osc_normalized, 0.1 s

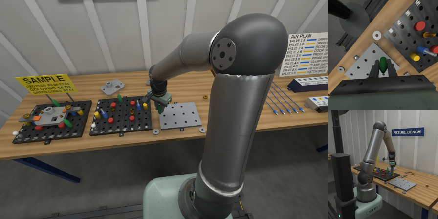R 452 112 118, 0 -1 -100, 64 77 -1, 21. Base. Camera 8 141 665, 62 -7 -78, -12 -99 0

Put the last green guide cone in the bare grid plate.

[0.026, 0.173, 0.004, 0.003, 0.001, -0.122, 1.00, 0.000, 0.000, 0.000]
